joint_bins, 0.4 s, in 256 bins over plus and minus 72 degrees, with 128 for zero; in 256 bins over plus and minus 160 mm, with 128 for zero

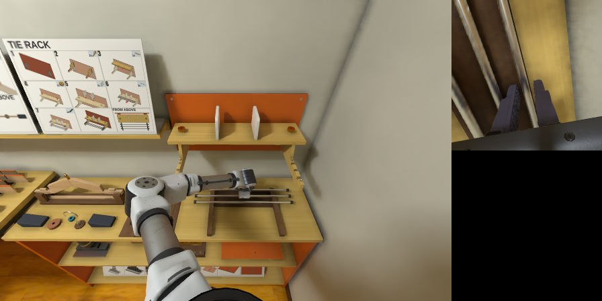R joints -41 83 112 101 -49 -60 14, 817 -82 27, 47 -1 -88, 88 0 47, 20. Torso joints 686. Base. Head 0 39. Camera 256 0 732, 78 0 -63, 0 -100 0

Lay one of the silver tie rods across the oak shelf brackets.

129 127 128 126 128 129 129 0 128 128 128 128 128 128
